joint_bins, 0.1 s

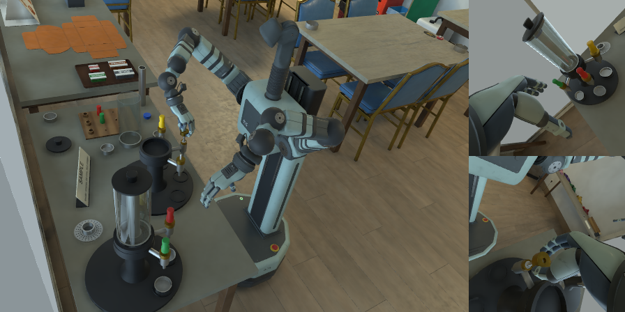R joints 133 32 66 102 38 -54 -102, 407 -39 1006, 0 0 -100, -35 94 0, 27, tips 12 19 104, 20 58 105, 5 59 105, -8 36 47. L joints 169 41 27 80 64 -34 -58, 502 400 1140, 0 -1 -100, -100 -6 0, 81, tips 13 10 103, 18 -89 104, 3 -89 105, -11 -90 102. Torso joints 625. Base. Camera 918 996 1939, -45 -60 -66, -87 47 16

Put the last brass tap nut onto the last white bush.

128 129 128 130 128 130 128 38 128 128 128 128 128 128 128 129 128 128 128 128 128 128 128 128 128 128 128 255 128 128 128 128 128 128 128 128 128 128 128 128 128 128 128 128
